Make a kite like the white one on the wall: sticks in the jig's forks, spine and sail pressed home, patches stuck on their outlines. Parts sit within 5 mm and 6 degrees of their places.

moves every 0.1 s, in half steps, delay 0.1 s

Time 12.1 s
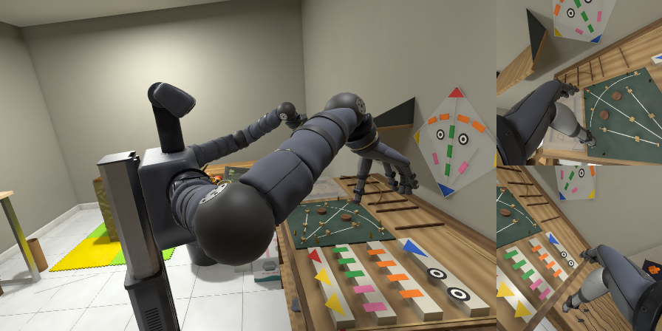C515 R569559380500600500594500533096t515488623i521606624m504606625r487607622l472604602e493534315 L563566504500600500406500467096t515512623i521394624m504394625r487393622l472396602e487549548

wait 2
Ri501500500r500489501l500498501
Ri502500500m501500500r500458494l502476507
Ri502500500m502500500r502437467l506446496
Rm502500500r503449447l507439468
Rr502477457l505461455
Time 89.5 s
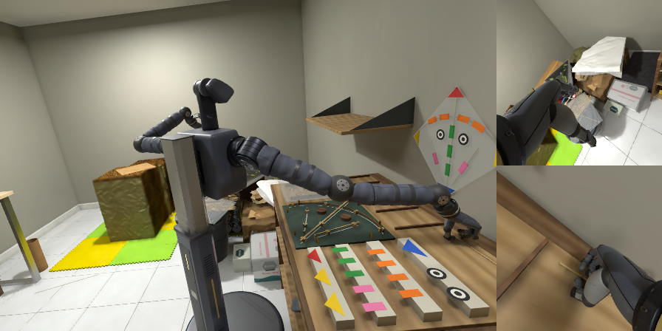C515 R674643443500600500600500502007t518531606i518563608m507544574r490540566l479539560e571584449 L421561650500600500447500415096t515512623i521394624m504394625r487393622l472396602e347547589

Ri501495500
Ri501495500
Rt500501500i500496500
Rt500502500i500496500
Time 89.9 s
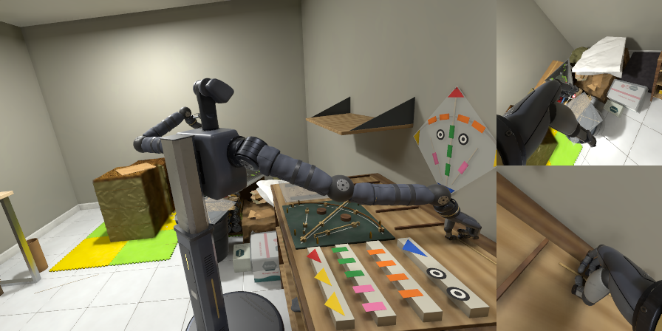C515 R674643443500600500600500502000t518536606i519556607m507544574r490540566l479539560e571584449 L421561650500600500447500415096t515512623i521394624m504394625r487393622l472396602e347547589

Rt500503500i500496500
Rt500503500
Rt500499500i500501501
Rt500501498i500498499l500500499
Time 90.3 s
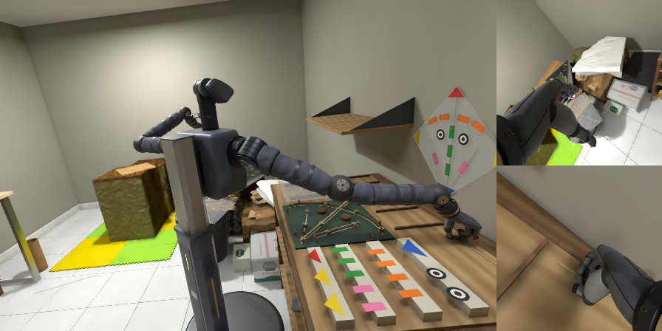C515 R674643443500600500600500502000t518537607i519553608m507544574r490540566l479539560e571584449 L421561650500600500447500415096t515512623i521394624m504394625r487393622l472396602e347547589

Rt501503498i501497498m500500497r500500498l501500498
Rr500500497l501500497
Rt500504499m500500497
Rt500504498i500496498m500500497r500500497l500500497
Rt500505498i500495498m500500497r500500497
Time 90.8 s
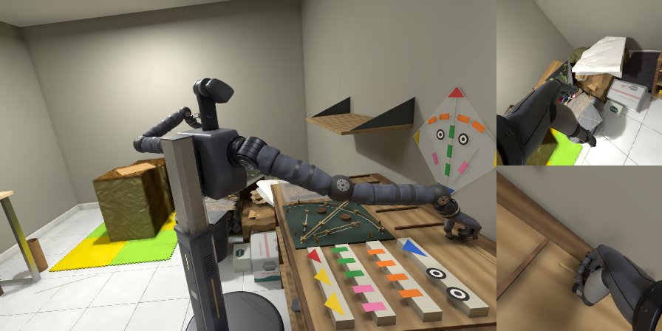C515 R674643443500600500600500502000t518538606i520553607m507544571r490540563l479539557e571584449 L421561650500600500447500415096t515512623i521394624m504394625r487393622l472396602e347547589

Rm500500497l500501498
Rt501506497i501494497m500500497r500500497l501501498
hold
Rm500500497r499501497l500501498
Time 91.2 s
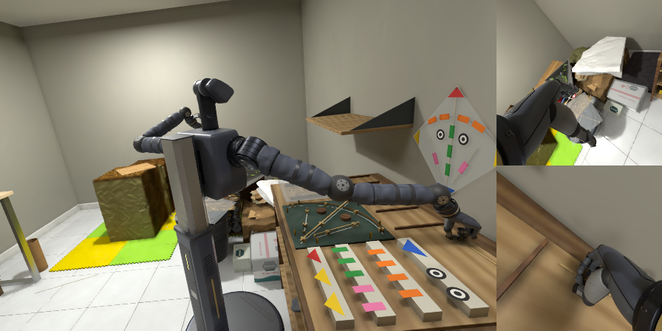C515 R674643443500600500600500502000t518537606i519553608m507544567r491540559l479540554e571584449 L421561650500600500447500415096t515512623i521394624m504394625r487393622l472396602e347547589

hold
hold
R500492500m500501498r500501499l500501499
R500482500
R502470499
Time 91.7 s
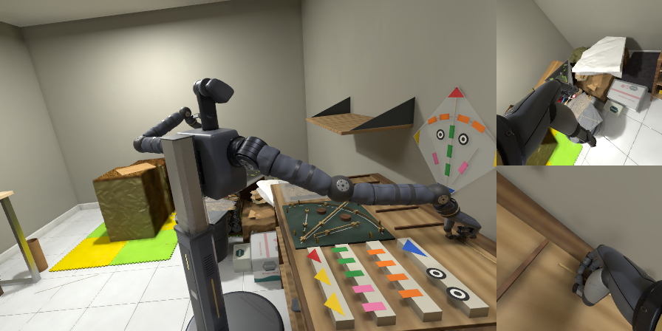C515 R674642443500600500600500502000t518537606i519552608m507544564r490541557l478541552e571584448 L421561650500600500447500415096t515512623i521394624m504394625r487393622l472396602e347547589

R500466500r500501499l500501499
R500476500
hold
hold
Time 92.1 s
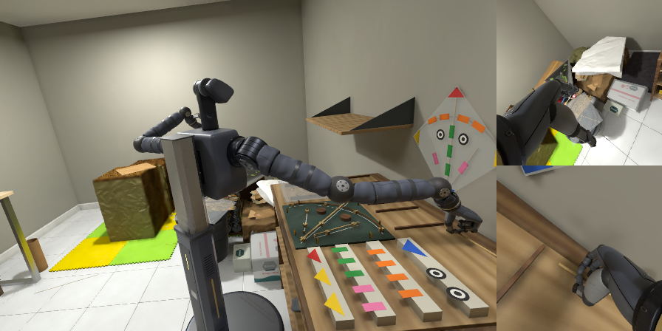C515 R674637443500600500600500502000t518537606i519552608m507545563r490542556l478542551e571583446 L421561650500600500447500415096t515512623i521394624m504394625r487393622l472396602e347547589

R500500500
hold
hold
hold
hold
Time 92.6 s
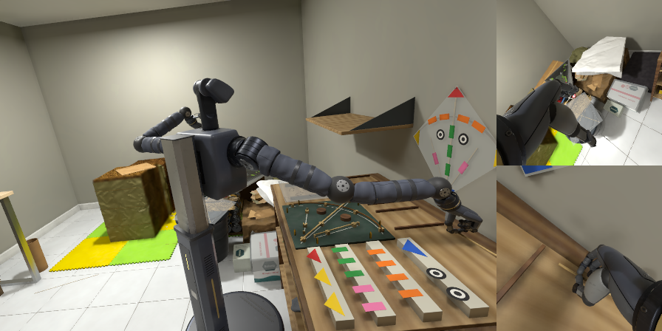C515 R674637443500600500600500502000t518537606i519552608m507545563r490542556l478542551e570583446 L421561650500600500447500415096t515512623i521394624m504394625r487393622l472396602e347547589

R500496500 L500496500
R500484500e500482496 L500484500e500484500
R500468500e499466494 L500468500e501470502
R499452498e499460494 L500454500e503462505
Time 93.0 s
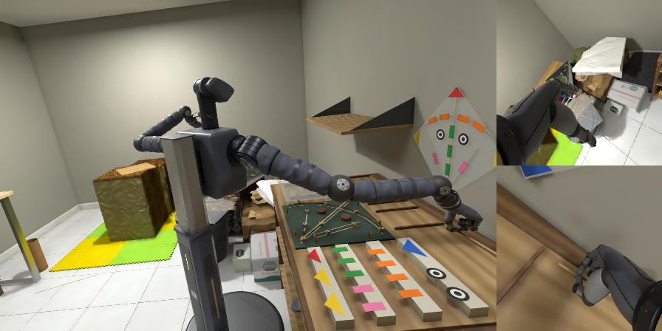C515 R674634443500600500600500502000t518537606i519552608m507545563r490542556l478542551e570582446 L422558650500600500447500415096t515512623i521394624m504394625r487393622l472396602e347546590

R498456501e499464498 L499456498e502464503
R500462500e498464501 L500462500e501464502
R501466502e500464500 L500464500e500464500
R500466500e500466500 L500466500e500466500
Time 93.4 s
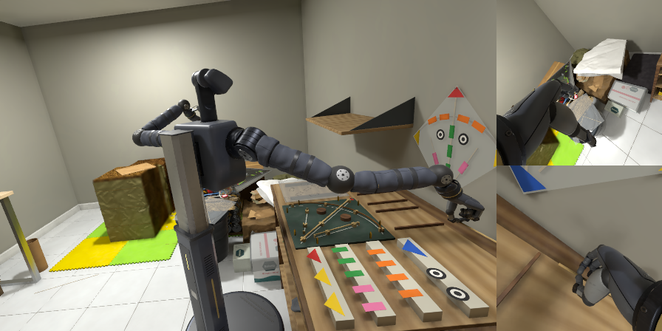C515 R674624443500600500600500502000t518537606i519552608m507545563r490542556l478542551e570572445 L422548649500600500447500415096t515512623i521394624m504394625r487393622l472396602e348536590

R500464500e498466501 L500466500e500466500
R500466500e498464501 L500468500e500464500
R500466500e498464501 L500466500e499464498
R500474500e499466503 L500474500e497464495
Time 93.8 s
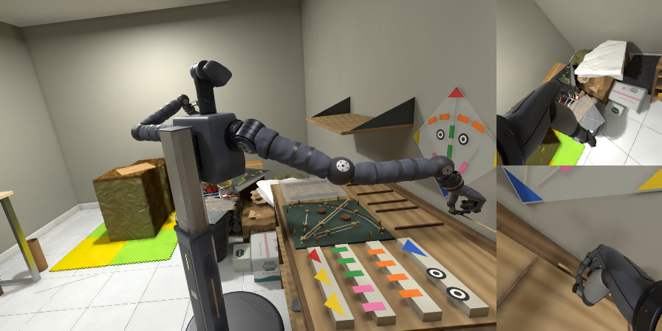C515 R674618443500600500600500502000t518537606i519552608m507545563r490542556l478542551e570566445 L422542649500600500447500415096t515512623i521394624m504394625r487393622l472396602e348530590

Re500478504 Le497476495
hold
hold
hold
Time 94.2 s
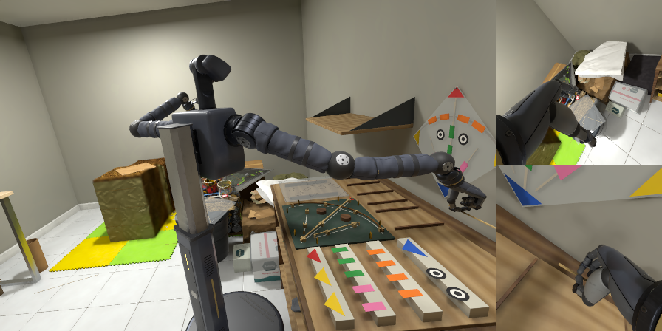C515 R674615443500600500600500502000t518537606i519552608m507545563r490542556l478542551e570562446 L422540649500600500447500415096t515512623i521394624m504394625r487393622l472396602e347525589

hold
R477500511500502500500
R449502528500504500500
R422508541500506500500e430560439
R409506547502508499500e425562451 L497498499
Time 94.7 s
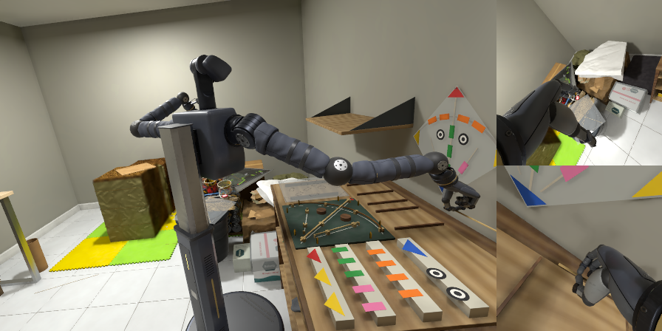C515 R669616446500600500600500501000t518537606i519552608m507545563r490542556l478542551e565567439 L422540650500600500447500415096t515512623i521394624m504394625r487393622l472396602e347525589

R404506550503508501500
R403506552501508502500
R402508551501508502500 L503500501
R402510551501508502500
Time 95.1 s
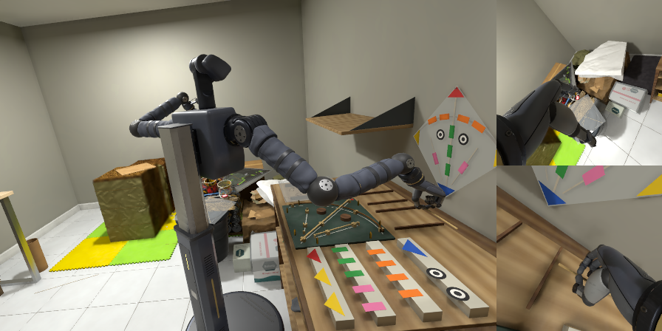C515 R649617457501600500600499495000t518537606i519552608m507545563r490542556l478542551e549578430 L421540650500600500447500415096t515512623i521394624m504394625r487393622l472396602e347525589

R402508551501508502500
R403508552501508502500
R404508554501508502500 L498500501
R402508555501508502500
